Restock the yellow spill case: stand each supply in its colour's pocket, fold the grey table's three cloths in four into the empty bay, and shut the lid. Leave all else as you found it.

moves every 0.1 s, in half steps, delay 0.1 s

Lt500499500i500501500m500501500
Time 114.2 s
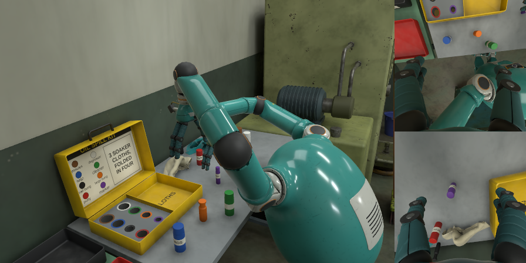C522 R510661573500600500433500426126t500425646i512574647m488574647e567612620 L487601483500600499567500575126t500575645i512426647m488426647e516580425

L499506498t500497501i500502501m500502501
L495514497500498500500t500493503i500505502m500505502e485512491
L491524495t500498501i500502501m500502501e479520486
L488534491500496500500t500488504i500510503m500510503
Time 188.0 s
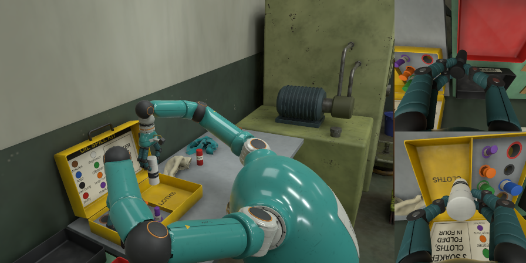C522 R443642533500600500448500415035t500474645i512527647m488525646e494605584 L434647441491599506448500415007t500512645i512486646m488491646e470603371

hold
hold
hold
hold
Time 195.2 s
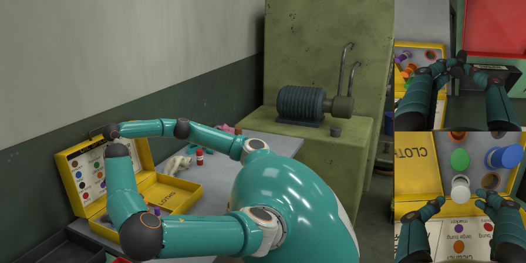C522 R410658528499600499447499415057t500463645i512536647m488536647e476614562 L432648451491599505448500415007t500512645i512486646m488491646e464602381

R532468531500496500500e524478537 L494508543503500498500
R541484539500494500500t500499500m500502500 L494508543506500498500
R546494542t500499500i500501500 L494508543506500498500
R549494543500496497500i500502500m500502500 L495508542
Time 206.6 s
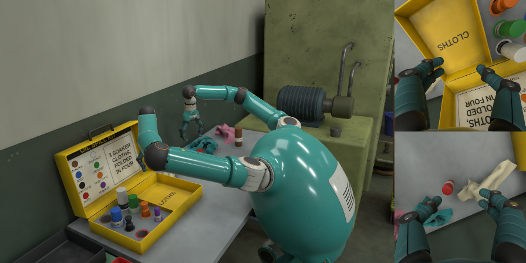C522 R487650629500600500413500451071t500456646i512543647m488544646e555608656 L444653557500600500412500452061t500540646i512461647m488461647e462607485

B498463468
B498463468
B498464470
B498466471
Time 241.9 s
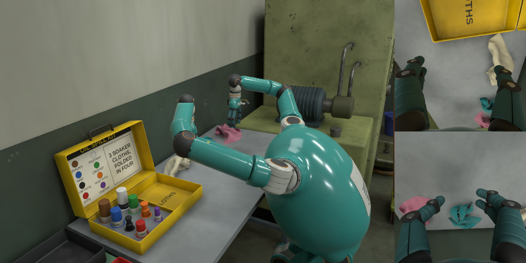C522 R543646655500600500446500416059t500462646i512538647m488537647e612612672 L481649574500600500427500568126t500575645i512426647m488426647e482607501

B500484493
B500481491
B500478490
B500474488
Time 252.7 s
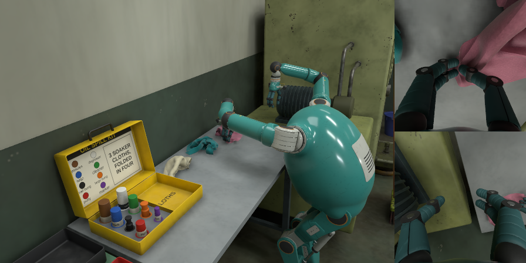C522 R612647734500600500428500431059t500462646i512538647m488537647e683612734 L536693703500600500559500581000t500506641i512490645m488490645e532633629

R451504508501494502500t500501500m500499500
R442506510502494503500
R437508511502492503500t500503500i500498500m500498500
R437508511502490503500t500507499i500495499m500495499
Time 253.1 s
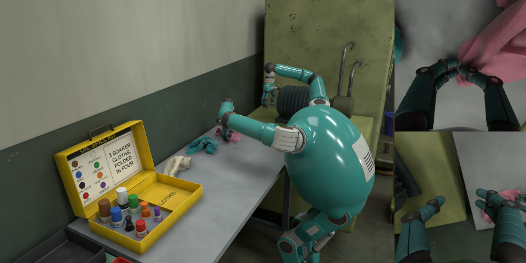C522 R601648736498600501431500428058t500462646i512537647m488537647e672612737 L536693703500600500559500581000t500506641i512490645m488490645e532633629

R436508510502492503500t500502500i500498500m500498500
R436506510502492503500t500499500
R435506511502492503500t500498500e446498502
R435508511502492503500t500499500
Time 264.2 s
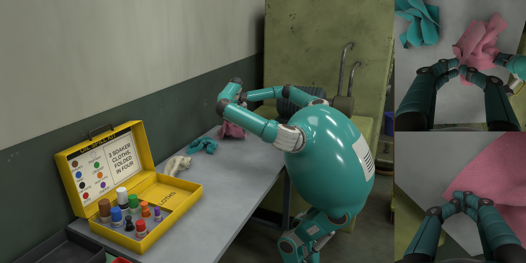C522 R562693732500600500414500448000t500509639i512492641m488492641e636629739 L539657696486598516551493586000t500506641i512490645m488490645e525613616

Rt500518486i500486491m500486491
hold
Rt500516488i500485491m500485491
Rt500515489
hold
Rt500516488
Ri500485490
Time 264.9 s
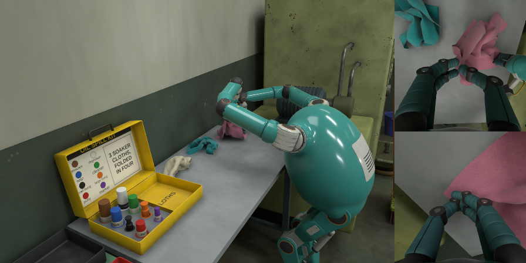C522 R562693732500600500414500448000t500511639i512492642m488493642e636629739 L539657696486598517551493586000t500506641i512490645m488490645e525612616

hold
hold
hold
hold
Rt500516487
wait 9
R500492500
R500486500
R500482500t500507495i500493495m500493495
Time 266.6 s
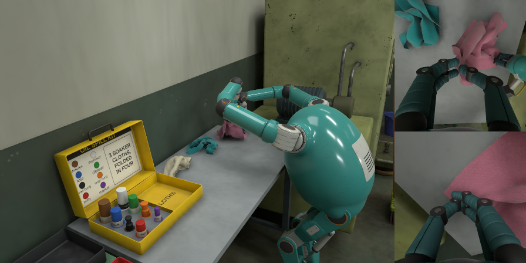C522 R562691732500600500414500448000t500511639i512492642m488493642e636629739 L539657696486598517551493586000t500506641i512490645m488490645e525613616

R500482500t500496501i500503501m500502501
R500484500t500478506i500519504m500519504
R500490500t500483506i500511504m500511504
Rt500479506i500518504m500518504
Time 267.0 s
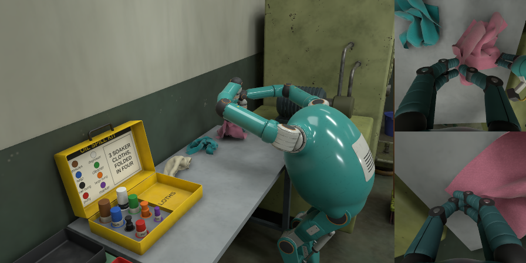C522 R562688732500600500414500448000t500508638i512496642m488496642e636627739 L539657696486598517551493586000t500506641i512490645m488490645e525613616

Rt500470508i500521505m500522505
R499500498t500466508i500529505m500529505
Rt500469508m500528505
Rt500474506i500524505
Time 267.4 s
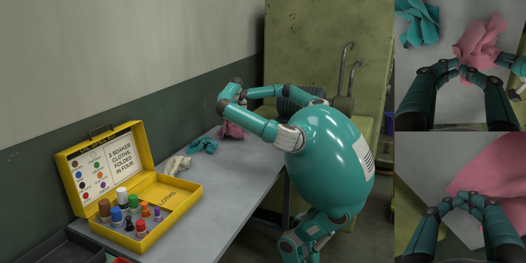C522 R561688732500600500414500448026t500478647i512520646m488521646e636627738 L539657696486598517551493586000t500506641i512490645m488490645e525613616

Rm500509501
Ri500504500
Rm500501500
hold
Rt500501500
hold
Ri500499500
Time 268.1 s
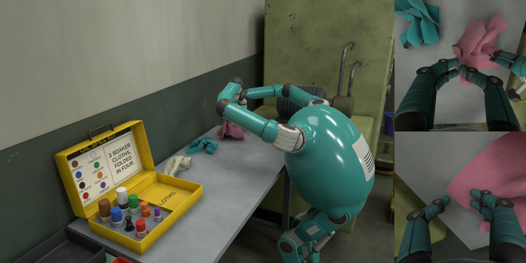C522 R561688732500600500414500448035t500474645i512525647m488525647e636627738 L539657696486598517551493586000t500506641i512490645m488490645e525613616

Rm500499500
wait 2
R502502499498502501500
R502504496498504504500
R502506493497506505500
R501508492498508507500
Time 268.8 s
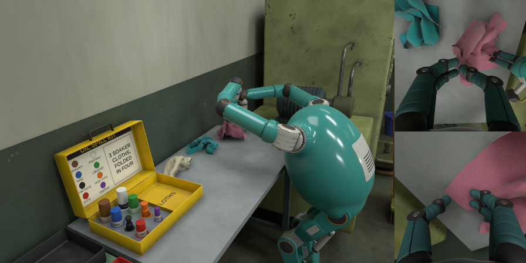C522 R562689731498600498413497451034t500474645i512525647m488525647e638628739 L539657696486598517551493586000t500506641i512490645m488490645e525613616

R499510493498508507500
R502510496497506505500
R500508497
R500506500
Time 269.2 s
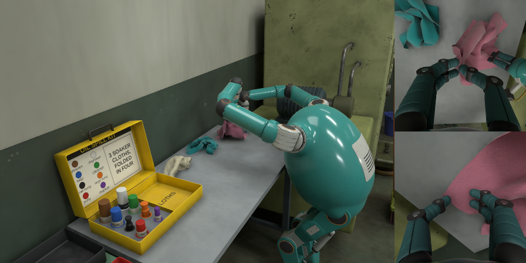C522 R562691730494600497411493455034t500474645i512525647m488525647e640629740 L539657696486598517551493586000t500506641i512490645m488490645e525613616

hold
hold
R500500500
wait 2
R500504500
R500508500
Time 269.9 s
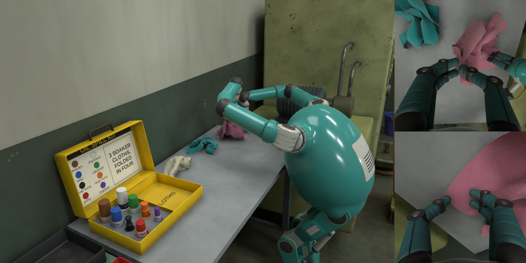C522 R562691730494600497411493455034t500474645i512525647m488525647e640629740 L539657696486598517551493586000t500506641i512490645m488490645e525613616

R500508500
R500510500
hold
R499510498
hold
Rt500500501
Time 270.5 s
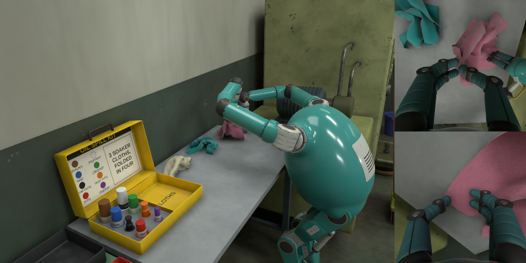C522 R562692730494600497411493455034t500474645i512525647m488525647e639629740 L539657695486598517551493586000t500506641i512490645m488490645e525613616

R500510500t500503501i500497500m500497500
Rt500509498i500492498m500492498
Rt500520493i500483495m500483495
Rt500523490i500480493m500480493
Rt500492504i500505502m500505502
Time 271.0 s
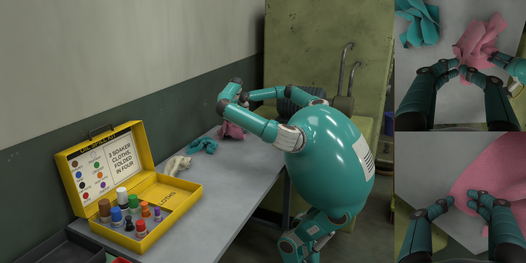C522 R562693730494600497411494455008t500488641i512513644m488513644e639630740 L539657695486598516551493586000t500506641i512490645m488490645e525613616

Rt500484507
Rt500484506
Rt500489503m500507502
Rt500491502m500503500
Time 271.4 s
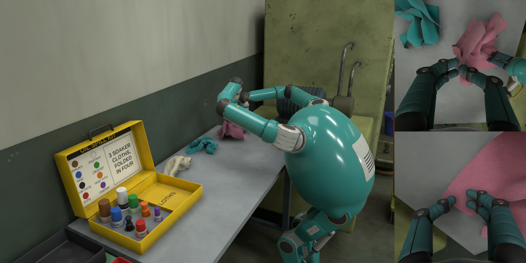C522 R561692730493600497411493455021t500482644i512521647m488520647e640630740 L539657695486598517551493586000t500506641i512490645m488490645e525612616

R500500500500500500500t500491503m500501500
Rt500491503
Rt500492502
R501504502
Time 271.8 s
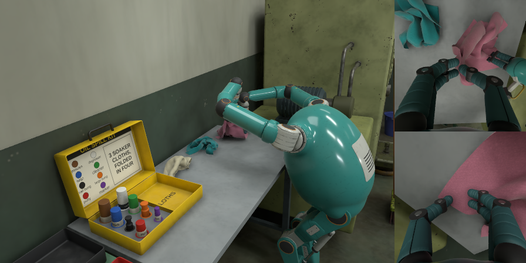C522 R561692729493600497411493454030t500475646i512522647m488522647e639629740 L539657695486598517551493586000t500506641i512490645m488490645e525613616

hold
Rt500496501
hold
Rt500497501
R501508502500500497500t500498501
R501510502502500493500
R500512500502500493500t500498501
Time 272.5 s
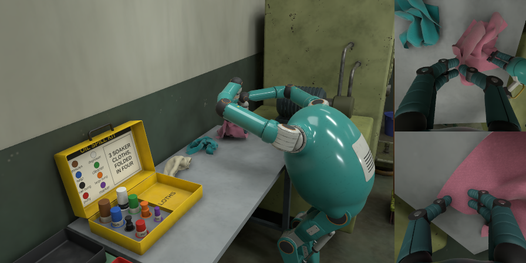C522 R561692730496600498411495454030t500475646i512522647m488522647e638629739 L539657695486598517551493586000t500506641i512490645m488490645e525612616

R501514502t500498501
hold
Rt500499501
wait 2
Rt500501500i500499500m500499500
Rt500510497i500492498m500492498
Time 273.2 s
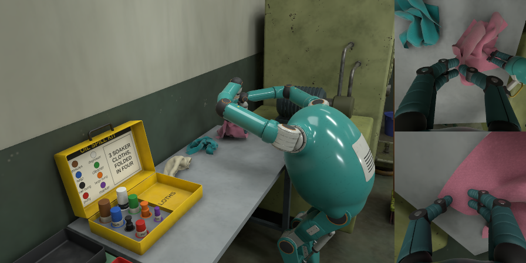C522 R561692730497600499411497454028t500477645i512522647m488522647e637629739 L539657695486598517551493586000t500506641i512490645m488490645e525613616

Rt500523491i500482494m500482494
Rt500532484i500475489m500476489
Rt500522489i500481493m500482493
R500502500t500507498i500492498m500492498
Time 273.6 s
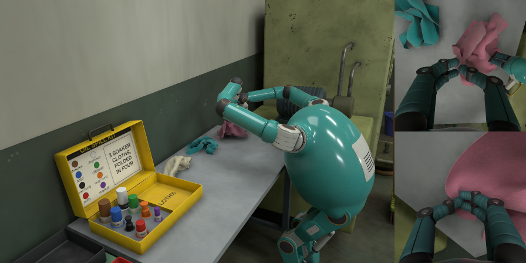C522 R561693730497600498411497454000t500502635i512502639m488502639e637630739 L539657696486598516551493586000t500506641i512490645m488490645e525613616

Rt500497504i500500502m500500502
Rt500495505i500502503m500502503
Rt500484509i500514506m500513507
Ri500516506m500515507
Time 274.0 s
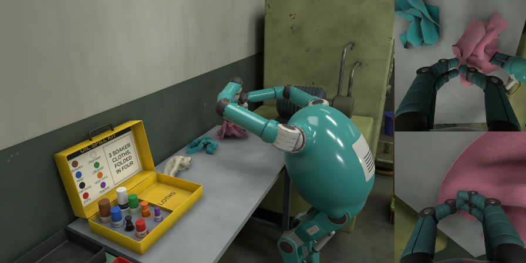C522 R561693730497600498411497455000t500499639i512503643m488504643e638630739 L539656695486598517551493586000t500506641i512490645m488490645e525612616

Ri500517506m500517506
Ri500514504m500515504
Rt500493502m500514504
Rt500492502i500511503m500513504
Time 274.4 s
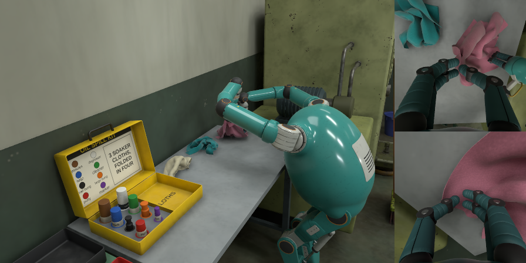C522 R561692730496600498411496455006t500490644i512514646m488513646e638630739 L539657695486598517551493586000t500506641i512490645m488490645e525613616

R498500501500500500500t500491503m500512504
Rt500491503i500509503
R500504500i500505502
Ri500501501m500505502
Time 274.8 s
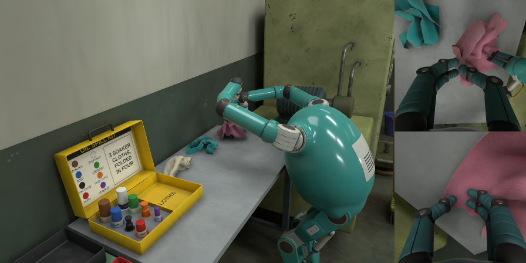C522 R561692730496600498411496455020t500483646i512520648m488520648e638629739 L539657695486598517551493586000t500506641i512490645m488490645e525613616

Ri500499500m500503501
Ri500498499m500502500
Ri500496499m500501500
Rt500497501i500495499m500500499
Rt500498501i500495499m500498500
Rm500497499
R500508500m500496499
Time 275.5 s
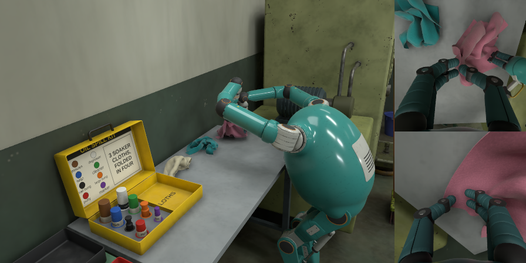C522 R561692730496600499411496454016t500483646i512515647m488518648e638629739 L539657695486598517551493586000t500506641i512490645m488490645e525613616

R500510500498500501500t500499501m500496499
Ri500499499m500497499
hold
Rt500499501
hold
Rt500500501
hold
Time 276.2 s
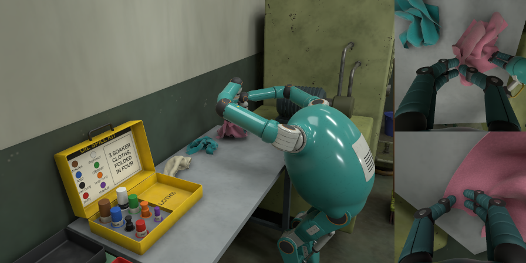C522 R561692730496600498411496455013t500484646i512514646m488514647e638629739 L539657695486598517551493586000t500506641i512490645m488490645e525613616

hold
hold
hold
Rt500499500
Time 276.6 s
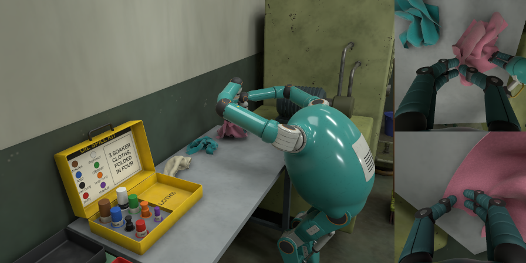C522 R561692730496600498411496455012t500485645i512514646m488514647e638629739 L539657695486598517551493586000t500506641i512490645m488490645e525613616

hold
R500510500
R500510500
hold
hold
Rt500499501
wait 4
R500504500t500494501i500504500m500504500
R500496500t500492501i500505500
R500484500t500488501i500507500m500507500
R500472500t500492501i500504500m500504500
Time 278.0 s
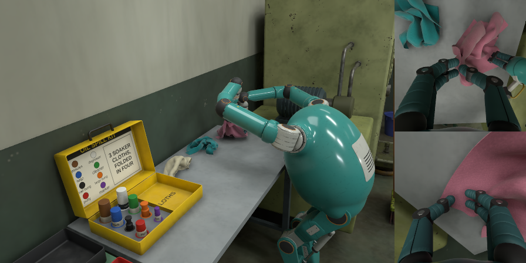C522 R561690730496600498411496454024t500478646i512518646m488518647e638629739 L539657696486598516551493586000t500506641i512490645m488490645e525613616

R500462500t500495500i500507500m500507500
R500460500t500499499i500505500m500505500
R498474501
hold
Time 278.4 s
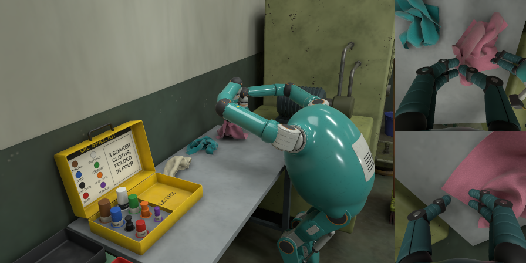C522 R561683730496600498411495455034t500474645i512525646m488525647e638626739 L539657695486598517551493586000t500506641i512490645m488490645e525612616

hold
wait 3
R500502497
hold
hold
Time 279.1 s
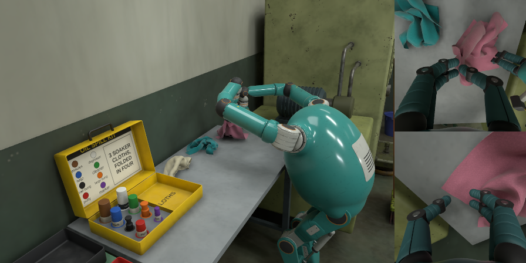C522 R561683730496600498411495455034t500474645i512525646m488525647e638626739 L539657696486598517551493586000t500506641i512490645m488490645e525612616

hold
R503496500500496503500 L500494497501498502500
R507490502500490503500t500499500i500501500m500501500 L502484493504498502500
R514482502501486504500 L504474492505496503500
R518478501502480509500t500498500i500503500m500502500 L504466489507496505500
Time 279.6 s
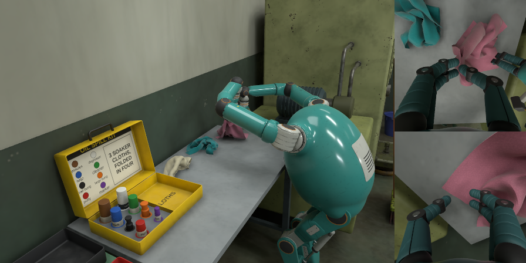C522 R562682730494600498414494450035t500473645i512525646m488525647e641625739 L539654695484597518550492586000t500506641i512490645m488490645e525611614

R522474503501476512500t500498500i500502500m500502500 L506458485509494505500
R524470504501472512500t500497500i500503500m500503500 L508454484511494507500
R524468504501470512500 L508454484511494507500
R525470503501472512500t500497500i500503500m500503500 L505454483511492507500
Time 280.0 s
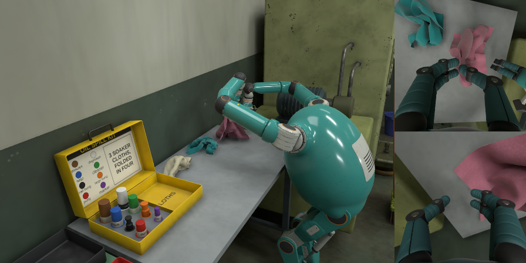C522 R567675730486599497426488434041t500471645i512528646m488528647e650623741 L540645692479595524547488588000t500506641i512490645m488490645e524605610

R525470503501472512500i500502500e546484500 L505452483511492507500
R526470500501470512500t500498500i500502500m500503500e542482498 L506452482511494507500
R524472499503470510500m500502500 L507454479509494505500
R525474496501472512500t500498500i500502500m500502500 L504454479509494505500
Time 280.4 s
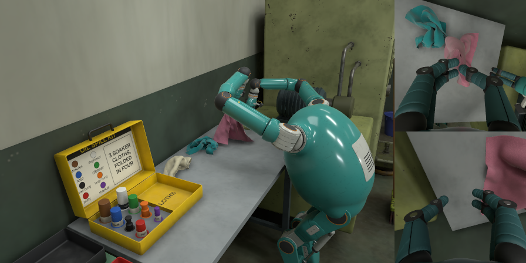C522 R572669731478598495443483419046t500468645i512530646m488531647e660620740 L541634688472591531543483589000t500506641i512490645m488490645e524600606

R523476494501472512500i500502500 L504452479511494507500
R524478491501472512500t500498500i500502500m500502500 L505454478512494506500
R521482488503472513500 L504456476514496504500
R521484488504472515500i500502500 L503456475515496506500
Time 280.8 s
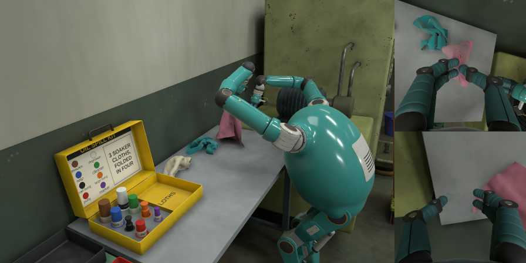C522 R577663729471595491464480409049t500466645i512532646m488533647e669619739 L542624683467587537540477589000t500506641i512490645m488490645e524595600

R520484487504472515500t500499500i500501500 L503456475515496506500
R519484485504474515500t500499500i500501500m500501500 L503458475514496504500
R519488485504474515500 L503456475514496504500
R519488482504474515500t500499500i500501500m500501500 L505456473515496506500
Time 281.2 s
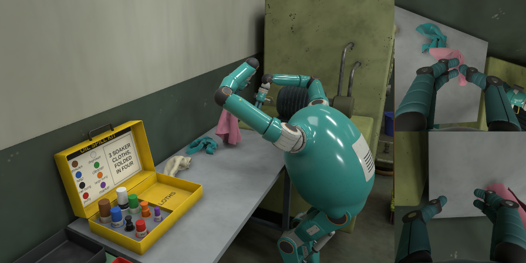C522 R581660726462592488486481403051t500466645i512533646m488533647e678618737 L543614678462580546538468587000t500506641i512490645m488490645e523591593

R518490481504474518500 L503456472515496506500
R518490481504474518500t500499500i500501500m500501500 L502458473512498506500
R519490479504474515500 L503458475512498506500
R518490478504474515500t500499500i500501500m500501500 L503458475514496504500
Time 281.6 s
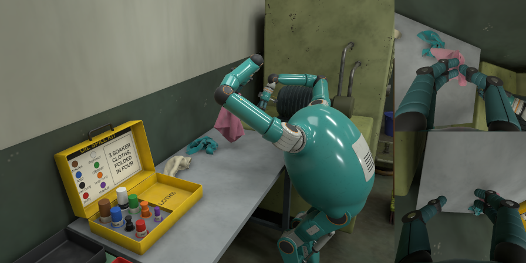C522 R586657721454587482510485402053t500465645i512534646m488534647e687616734 L543603672457572554538460583000t500506641i512490645m488490645e523588587

R517492476505472516500 L503458472514496504500e504482466
R519492475505472516500t500499500i500501500m500501500 L503458472514496504500
R519492475502474516500 L503456472514496504500
R517492476502476516500 L500458474514496504500
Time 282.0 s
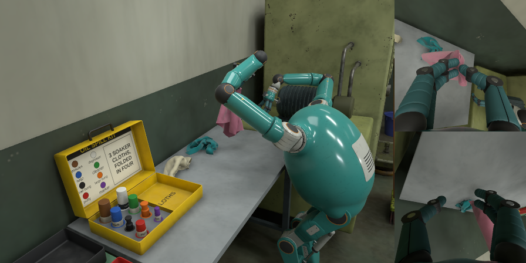C522 R589655716448582476530490405054t500464645i512535646m488535647e695613729 L544595666453566559537453580000t500506641i512490645m488490645e524585580

R514494482504478515500 L501464479512498506500
R513496484503480510500t500499500i500501500m500501500 L502472483509498505500
R510496490502486506500 L503480488507498502500
R505498493501492504500 L501486492
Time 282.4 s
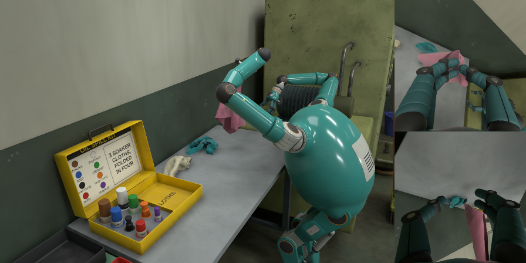C522 R592654712445578469545496411055t500464645i512535646m488535647e699611726 L544587662450559564537448577000t500506641i512490645m488490645e525583577

R502498496500496503500 L499492496503500500500
hold
R500500500 L500500500
hold
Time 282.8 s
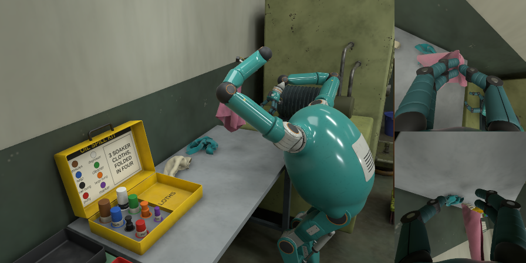C522 R593654711445577468547497412056t500463645i512536646m488536647e700611726 L544585661450557565537447576000t500506641i512490645m488490645e525583576

hold
hold
hold
hold
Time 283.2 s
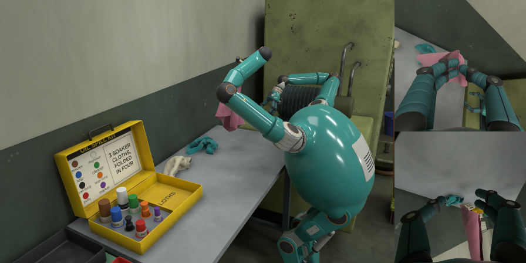C522 R593654711445577468547497412056t500463645i512536646m488536647e700611726 L544586661450557565537447576000t500506641i512490645m488490645e525583576

hold
hold
hold
hold
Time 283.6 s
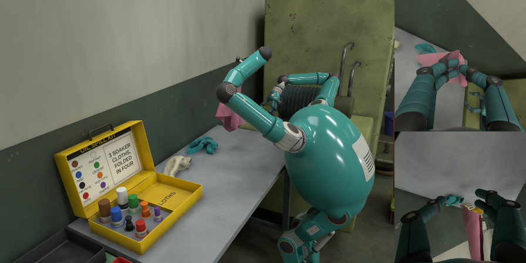C522 R593654711445577468547497412056t500463645i512536646m488536647e700611726 L544586661450557565537447576000t500506641i512490645m488490645e525583576

hold
hold
hold
hold
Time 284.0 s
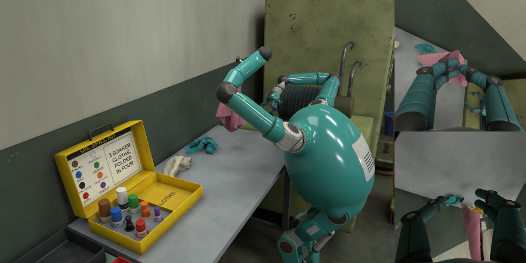C522 R593654711445577468547497412056t500463645i512536646m488536647e700611726 L544586661450557565537447576000t500506641i512490645m488490645e525583576

hold
hold
hold
hold
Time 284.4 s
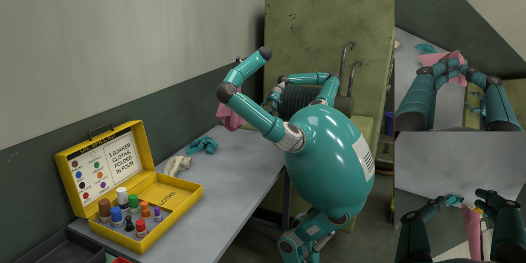C522 R593654711445577468547497412056t500463645i512536646m488536647e700611726 L544586661450557565537447576000t500506641i512490645m488490645e525583576

hold
hold
hold
hold
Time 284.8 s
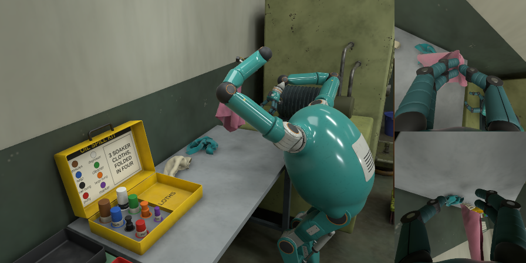C522 R593654711445577468547497412056t500463645i512536646m488536647e700611726 L544586661450557565537447576000t500506641i512490645m488490645e525583576

hold
hold
hold
hold
